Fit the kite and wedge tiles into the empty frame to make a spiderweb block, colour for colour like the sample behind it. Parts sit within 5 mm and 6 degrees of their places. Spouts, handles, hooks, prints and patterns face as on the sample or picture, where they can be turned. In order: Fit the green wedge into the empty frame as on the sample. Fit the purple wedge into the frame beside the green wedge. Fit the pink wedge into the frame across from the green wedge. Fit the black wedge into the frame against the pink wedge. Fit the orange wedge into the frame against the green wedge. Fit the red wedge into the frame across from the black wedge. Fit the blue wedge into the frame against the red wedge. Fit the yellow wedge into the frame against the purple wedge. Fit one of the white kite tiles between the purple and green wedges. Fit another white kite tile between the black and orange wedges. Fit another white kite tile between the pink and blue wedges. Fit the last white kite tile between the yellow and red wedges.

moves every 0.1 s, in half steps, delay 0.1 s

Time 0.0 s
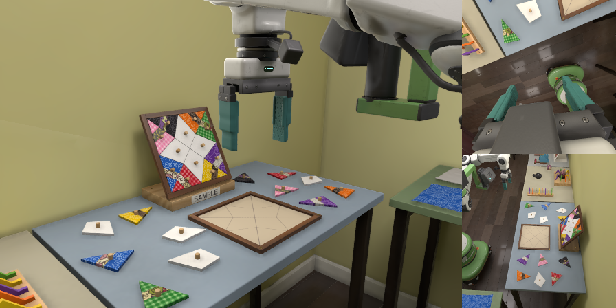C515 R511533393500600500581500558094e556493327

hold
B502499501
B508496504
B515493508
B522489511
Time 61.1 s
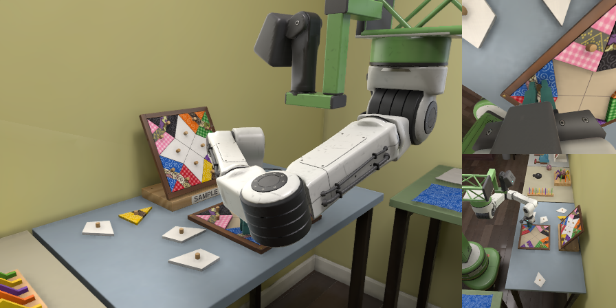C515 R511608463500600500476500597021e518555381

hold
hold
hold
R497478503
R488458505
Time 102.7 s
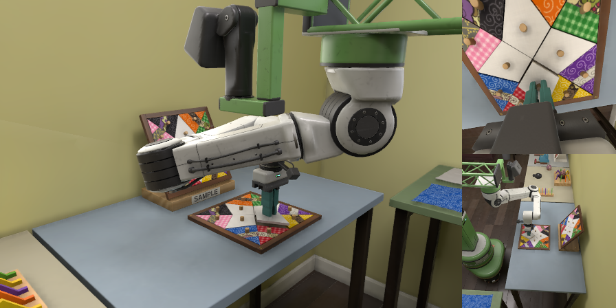C515 R528604481500600500573500568009e468551424

hold
R501508502
R500518500
R500518500
R500512500
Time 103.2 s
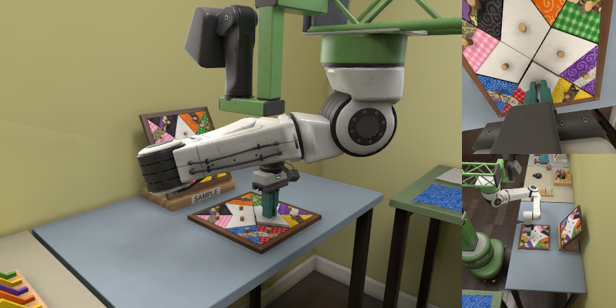C515 R528606481500600500573500568009e469553424

hold
R500502500
hold
hold
R500498500500500500515
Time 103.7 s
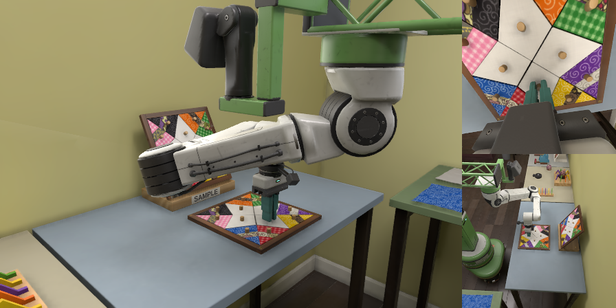C515 R528607482500600500573500568009e469553423

hold
hold
hold
hold
hold
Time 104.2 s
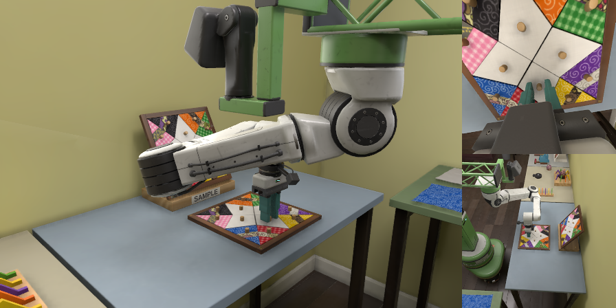C515 R528607482500600500573500568024e469553424

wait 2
R500480500
R501458502500500500532
R507436505
R511422509e492446534
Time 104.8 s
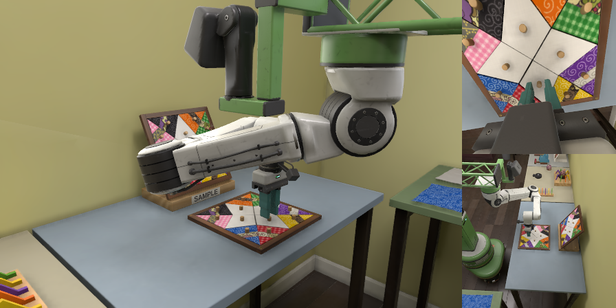C515 R528601482500600500573500568024e468549426

R519410518e490412549
R525406526e496408559
R531414532e507424566
R533426535
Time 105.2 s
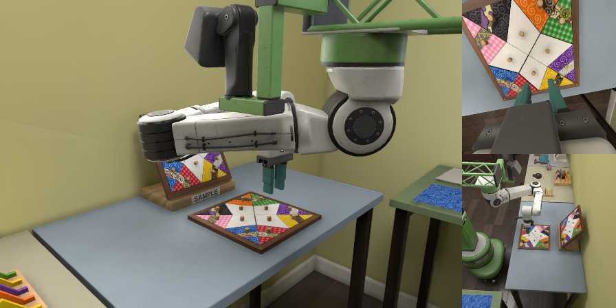C515 R532583486500600500573500568045e468532438

R531444532
R524460524
R515478514
hold
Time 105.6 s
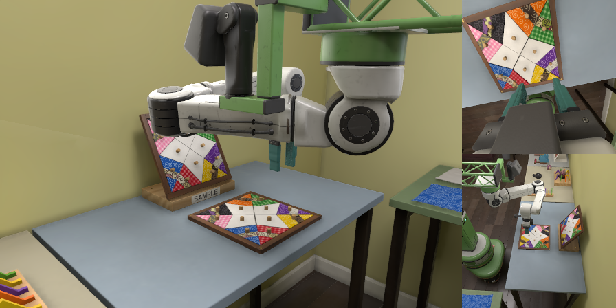C515 R538572492500600500573500568056e470526447

hold
hold
hold
hold
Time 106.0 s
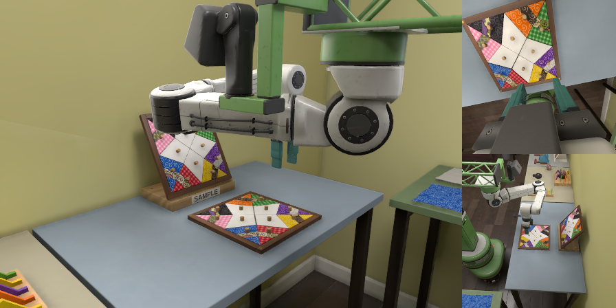C515 R538571492500600500573500568056e470526447

hold
hold
hold
hold
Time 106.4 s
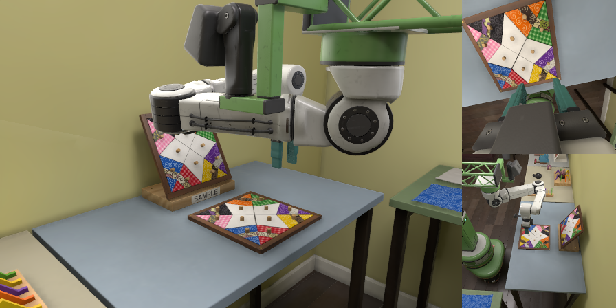C515 R538571492500600500573500568056e470526447

hold
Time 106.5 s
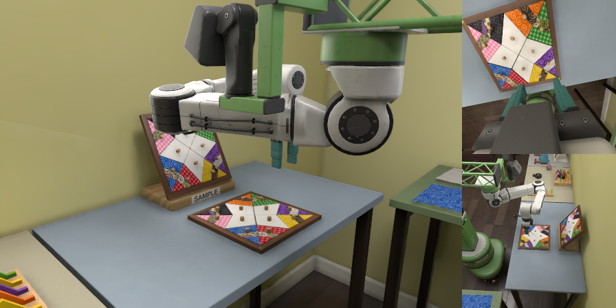C515 R538571492500600500573500568056e470526447

hold
hold
hold
hold
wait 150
done
